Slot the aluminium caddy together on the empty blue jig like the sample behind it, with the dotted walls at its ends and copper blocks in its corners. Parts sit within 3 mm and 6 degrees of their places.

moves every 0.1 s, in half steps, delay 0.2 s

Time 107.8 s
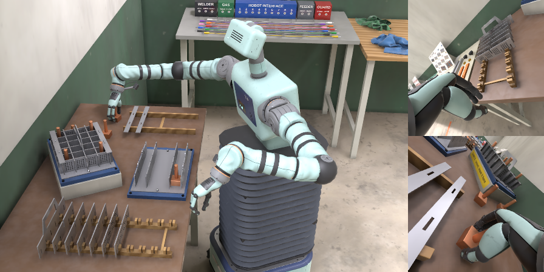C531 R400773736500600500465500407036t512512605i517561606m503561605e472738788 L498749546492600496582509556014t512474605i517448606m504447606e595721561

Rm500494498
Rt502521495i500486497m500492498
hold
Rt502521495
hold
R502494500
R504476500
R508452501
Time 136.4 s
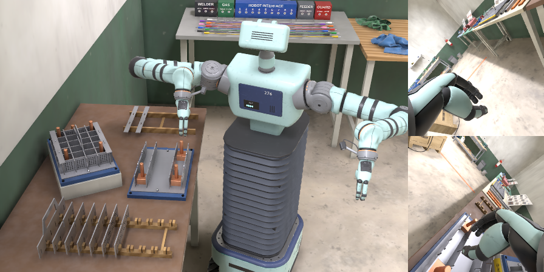C531 R482734642498600499493499400031t513518604i518561605m504561606e434704719 L628749564498600492518509598014t512474605i517448606m504447606e684721644

R497498506t500497500i500502500m500503500e500556480
R488498519t500492500i500508500m500508500e499532508
R472498533t500489500i500510500m500510500e495508546
R454498554500502500500t500492500e495490590
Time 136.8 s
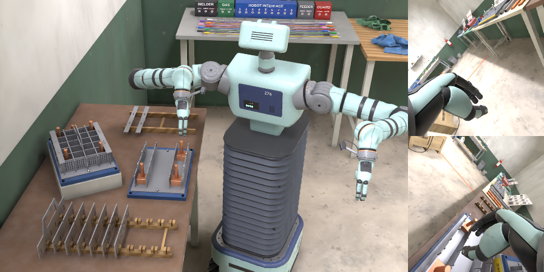C531 R482735643499600499493499400034t513516605i518563605m504563606e433715715 L628749564498600492518509598014t512474605i517448606m504447606e684721644

R438498570500504500500e504478621
R434496578e511500624
R433496580502502500500e517534604
R429498581502504500500
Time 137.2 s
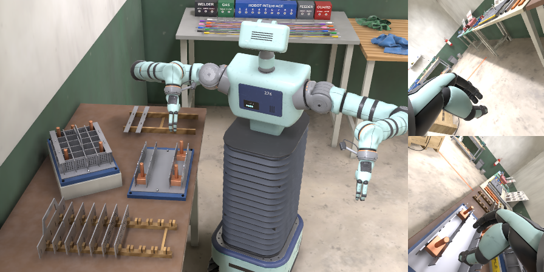C531 R471734655498600498492498400052t513507605i518572605m504571606e433714734 L628749564497600492518509598014t512474605i517448606m504447606e684721644

R427498581502504500500
R429498581502504500500
R429498581504504500500
R427498581504504502500e532550543
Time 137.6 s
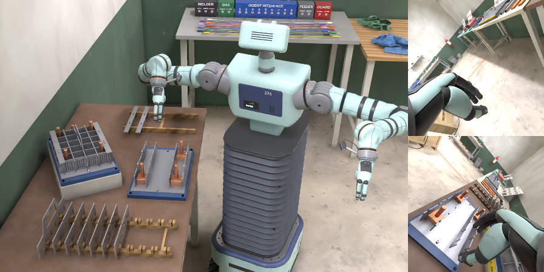C531 R456734672499600498490498401052t513507605i518572605m504572606e438728754 L628749564498600492518509598014t512474605i517448606m504447606e684721644

R426498577502504502500e530542537
R421500568502504500500e523530527
R413504559504504500500e516522518
R407506547502504500500e506512501
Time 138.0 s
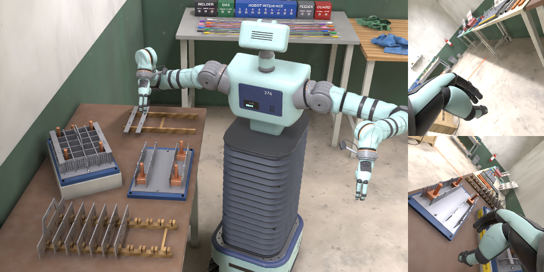C531 R439734689499600498487498401052t513507605i518572605m504572606e445740765 L628749565498600492518509598014t512474605i517448606m504447606e684721643

R404508536502504500500e497510488
R399510524502504502500e489506475
R396512509502504502500e482502462
R398514495502504500500e475498449
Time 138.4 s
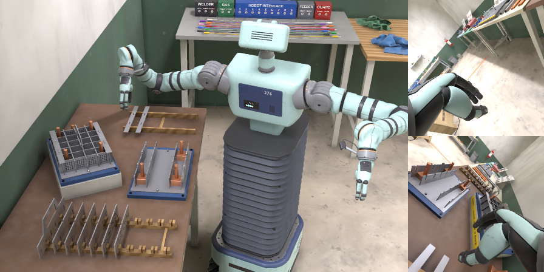C531 R419736698500600499485499401052t513507605i518572605m504572606e447744766 L627749564498600492518509598014t512474605i517448606m504447606e684721643

R399516488502504502500e472496439
R400518480500506502500e471492431
R400516474e472484423
R400516474500504504500e471476415
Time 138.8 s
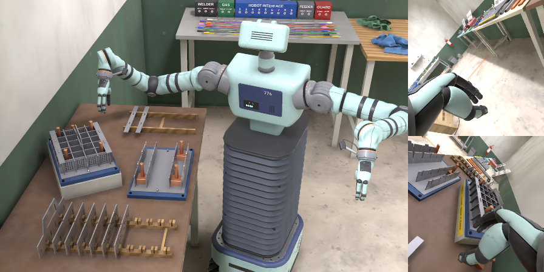C531 R396740697501600500482500402052t513507605i518572605m504572606e442743756 L627749564498600492518509598014t512474605i517448606m504447606e684721643

R400518474502504504500
R408524476502504504500
R420528480500504504500
R447532486
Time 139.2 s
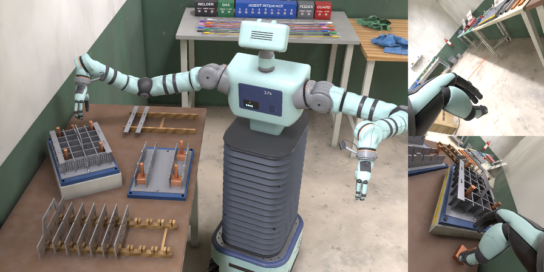C531 R374744692501600500480500402052t513507605i518572605m504572606e436736738 L627749564498600492518509598014t512474605i517448606m504447606e684721644

R472528495
R490516499
hold
R502498500
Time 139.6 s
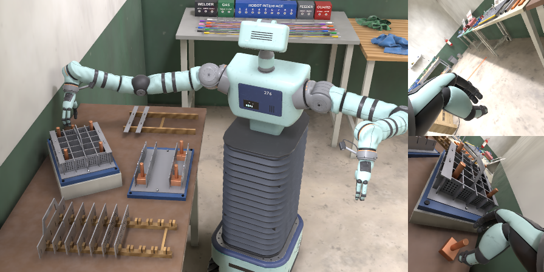C531 R363751689501600499478499402052t513507605i518572605m504572606e433728727 L627749564498600492518509598014t512474605i517448606m504447606e684721644

hold
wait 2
R504496498
hold
hold
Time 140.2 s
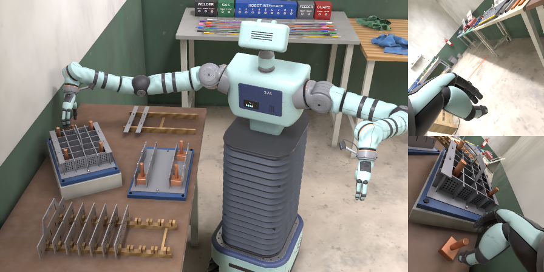C531 R363752689500600500478499402052t513507605i518572605m504572606e433728727 L627749564498600492518509598014t512474605i517448606m504447606e684721644

hold
R504512502
R504530502502500500500
R502548502
